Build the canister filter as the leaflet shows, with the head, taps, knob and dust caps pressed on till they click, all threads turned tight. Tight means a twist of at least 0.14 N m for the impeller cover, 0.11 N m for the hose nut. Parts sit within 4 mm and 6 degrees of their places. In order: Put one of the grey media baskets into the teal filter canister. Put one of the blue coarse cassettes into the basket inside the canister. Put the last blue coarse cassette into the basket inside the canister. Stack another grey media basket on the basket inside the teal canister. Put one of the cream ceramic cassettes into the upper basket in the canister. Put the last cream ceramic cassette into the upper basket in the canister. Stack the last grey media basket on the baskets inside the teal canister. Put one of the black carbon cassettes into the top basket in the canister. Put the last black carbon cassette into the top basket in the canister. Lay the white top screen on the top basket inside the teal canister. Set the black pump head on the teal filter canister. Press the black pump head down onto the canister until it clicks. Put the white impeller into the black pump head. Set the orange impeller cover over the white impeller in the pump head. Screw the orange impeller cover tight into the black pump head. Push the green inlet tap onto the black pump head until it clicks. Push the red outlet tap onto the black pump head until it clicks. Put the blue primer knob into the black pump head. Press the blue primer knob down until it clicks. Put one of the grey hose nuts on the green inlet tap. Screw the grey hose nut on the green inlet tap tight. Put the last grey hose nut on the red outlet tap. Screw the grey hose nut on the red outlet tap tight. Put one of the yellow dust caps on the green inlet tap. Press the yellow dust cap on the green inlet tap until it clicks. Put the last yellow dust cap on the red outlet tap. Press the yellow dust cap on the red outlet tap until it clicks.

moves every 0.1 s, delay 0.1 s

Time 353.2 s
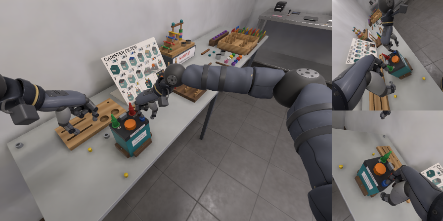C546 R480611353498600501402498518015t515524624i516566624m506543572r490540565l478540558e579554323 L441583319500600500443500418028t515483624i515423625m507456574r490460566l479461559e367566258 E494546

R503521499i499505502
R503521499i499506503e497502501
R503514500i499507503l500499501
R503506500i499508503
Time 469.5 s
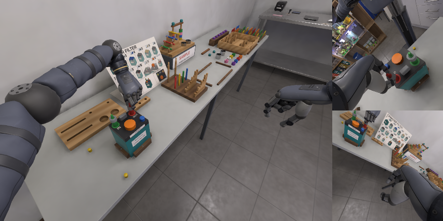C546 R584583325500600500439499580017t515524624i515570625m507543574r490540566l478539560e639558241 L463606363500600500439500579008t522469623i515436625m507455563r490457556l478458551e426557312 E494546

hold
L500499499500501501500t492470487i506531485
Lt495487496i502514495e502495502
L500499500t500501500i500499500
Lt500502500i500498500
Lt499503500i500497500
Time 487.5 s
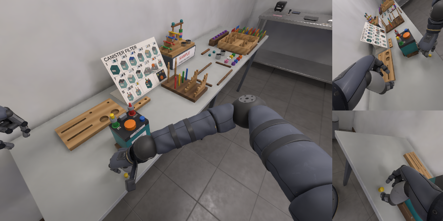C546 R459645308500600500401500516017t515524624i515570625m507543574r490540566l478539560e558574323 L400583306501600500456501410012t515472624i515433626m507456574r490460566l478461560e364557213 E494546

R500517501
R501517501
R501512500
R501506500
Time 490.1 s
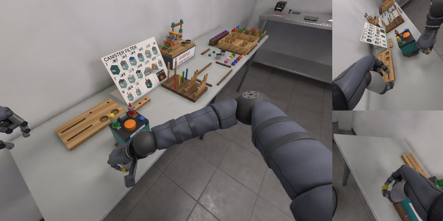C546 R459635310500600500401500516002t515535624i516559625m507544568r490540560l479540554e560565325 L400583306501600500456501410012t515472624i515433626m507456574r490460566l478461560e364558212 E494546

R501453517m500500497r500501498l500500498
R501455523
R502459528m500500497r500501498l500501499
R502463533500501500500
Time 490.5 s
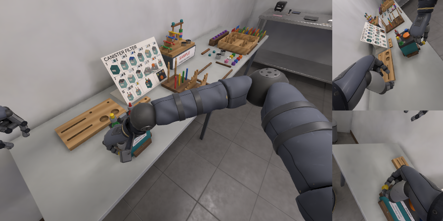C546 R460614318500600500401500516002t515535624i516559625m507544565r490541558l479540552e563551325 L400583306501600500456501410012t515472624i515433626m507456574r490460566l478461560e364557213 E494546

R502467538
R503471542m500501499r499501499l500501499
R503475544e499494500
R503478545500501500500e496495500
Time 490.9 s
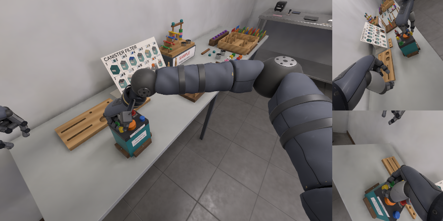C546 R461600335500600500401500517002t515535624i516559625m507544563r490542556l478541551e564547325 L400583306501600500456501410012t515472624i515433626m507456574r490460566l478461560e364557212 E494546

R503479545e493496500
R503480545
R502487541
R502497534500501500500
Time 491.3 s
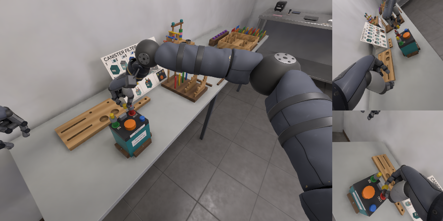C546 R462591355500600500402500518002t515535624i516559625m507545563r490542556l478542551e560547325 L400583306501600500456501410012t515472624i515433626m507456574r490460566l478461560e364557213 E494546

R501509521
R501517508
R501514500
hold
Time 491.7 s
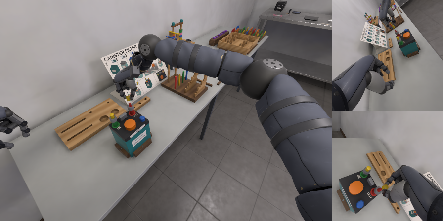C546 R462596362500600499402500519002t515535624i516559625m507545563r490542556l478542551e558551325 L400583306501600500456501410012t515472624i515433626m507456574r490460566l478461560e364557212 E494546

hold
L500500500
hold
R500502501501500501500
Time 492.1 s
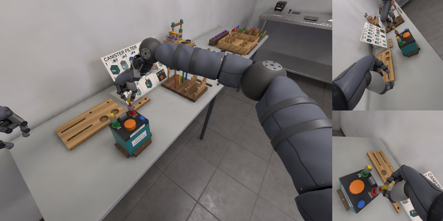C546 R463596362500600500402500519002t515535624i516559625m507545563r490542556l478542551e558551325 L400583306501600500456501410012t515472624i515433626m507456574r490460566l478461560e364557213 E494546

R500505500501500502500
R501506500501500502500
R501505500t503510497r500501500
R500505500e501501500
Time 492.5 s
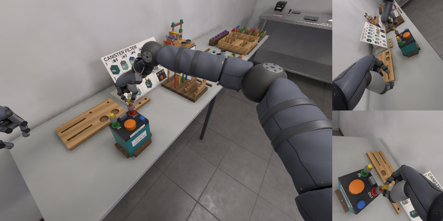C546 R463598363497600501402497519002t515535624i516559625m507545563r490542556l478542551e559552325 L400583306501600500456501410012t515472624i515433626m507456574r490460566l478461560e364557213 E494546

R500506500
R500506500
R501506500
R500505500
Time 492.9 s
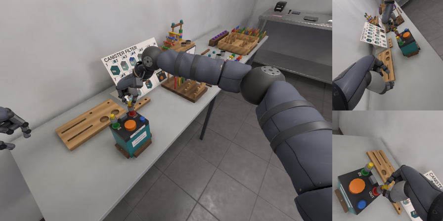C546 R463602363498600501402497519002t516535624i516559625m507545563r490543556l478542551e559554325 L400584306500600500456500410012t515472624i515433626m507456574r490460566l478461560e364557212 E494546

R500504500
hold
hold
Rt501507498i501494498
Rt500502500i500499500
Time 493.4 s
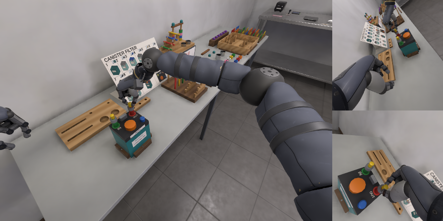C546 R463603363497600501402497519003t516535624i516560625m507545563r490543556l478542551e559555325 L400584306501600500456501410012t515472624i515433626m507456574r490460566l478461560e364557212 E494546

Rt500499500i500501500
R500499500t500497500i500502500
R500493500499500499500t500496500i500503500
R500486500i500503500
R498486500499500499500t500497500m500500502r500499501l500499501
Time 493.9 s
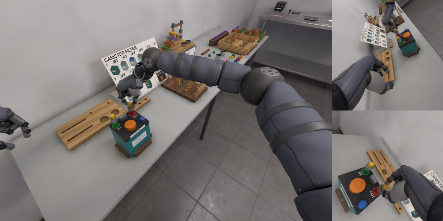C546 R463601363498600501402498519008t516531624i516563625m507545563r490543556l478542551e559553325 L400584306501600500456501410012t515472624i515433626m507456574r490460566l478461560e364557212 E494546

R496491500t500498500i499502500m500499506r500498504
R490496501500500499500t499498500i499502500r500499504l501498505
R486500502r500499507l501499504e483495500
R489504501m499500502l501498504
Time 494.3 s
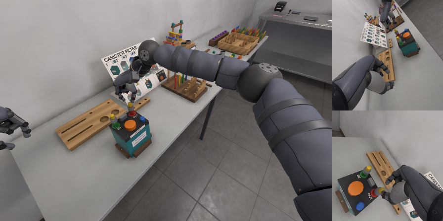C546 R459597363499600500402500519011t515529624i515566625m507544568r490541560l478540554e553551325 L400584306500600500456501410012t515472624i515433626m507456574r490460566l478461560e364558213 E494546

R496506500t500499500m499500502r500499505l500500504
R500508500r500500502l500500504
R502512500m500500502r500500502l501500502
R501516500m500500502l501500501
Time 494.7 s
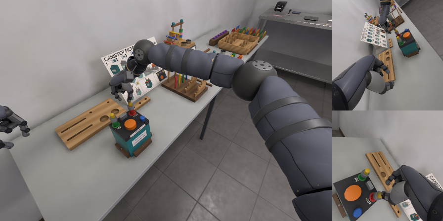C546 R457598363499600500402499519011t515529624i515566625m506543570r490540565l478539559e552551326 L400583306501600501456501410012t515472624i515433626m507456574r490460566l478461560e364557213 E494546

R500520501t500497501m500500502
R500521501t500496502m500500502
Rm500500502
R500515502t501495502m500500502
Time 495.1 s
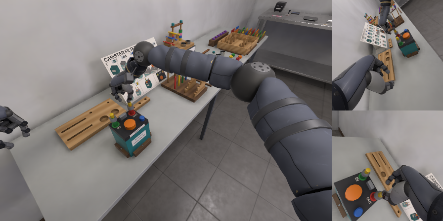C546 R457598364499600501402499519010t514530623i515566625m506543572r490540566l479539559e552552327 L400583306500600501456501410012t515472624i515433626m507456574r490460566l478461560e363557214 E494546

R500506502
R500498502t502494502
R501492501t502494502
R502491500500500501500
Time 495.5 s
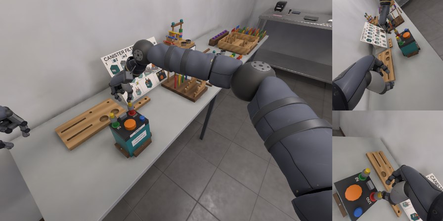C546 R458597363500600500402501519014t515526625i515566625m506543574r490540566l479539559e553550325 L400583306501600500456500410012t515472624i515433626m507456574r490460566l478461560e364557212 E494546

Rt500501500
Rt499503499
hold
hold
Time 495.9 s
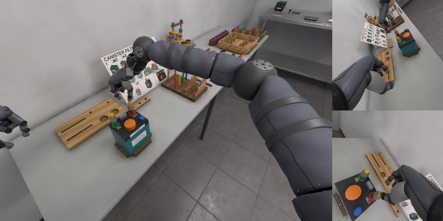C546 R458595363500600500402500519014t516526625i515566625m506543574r490540566l479539559e552550325 L400583306500600500456501410012t515472624i515433626m507456574r490460566l478461560e364557213 E494546

R500500500
R505498495
R513495487
R523491479e531489499
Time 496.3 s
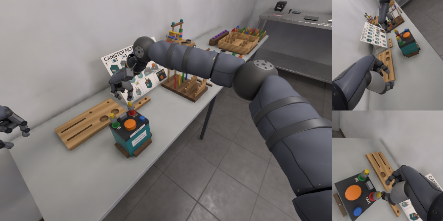C546 R459595362500600500402500519013t515527624i515566625m506543574r490540566l479539559e557549325 L400583306501600500456501410012t515472624i515433626m507456574r490460566l478461560e364557213 E494546

R530488472e541485496
R535487467
R537487465499501500500
R537486465
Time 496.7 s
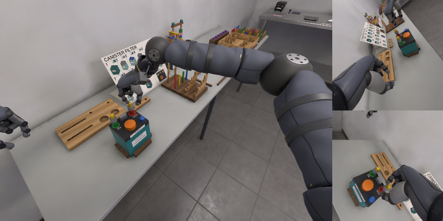C546 R472591349499600500402499519013t515527624i515566625m506543574r490540566l479539559e575544323 L400583306501600500456501410012t515472624i515433626m507456574r490460566l478461560e364557212 E494546

R536486465
R536486465e540489483
R537486465
R536486466499501499500
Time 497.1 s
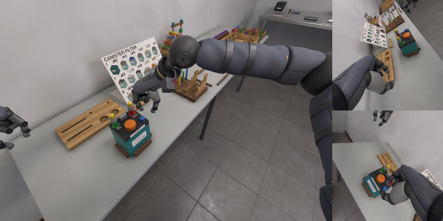C546 R488584334499600500402499520013t515527624i515566625m506543574r490540566l479539559e593540315 L400583306501600500456501410012t515472624i515433626m507456574r490460566l478461560e364557212 E494546

R533487469
R527489474
R521492480
R513495487
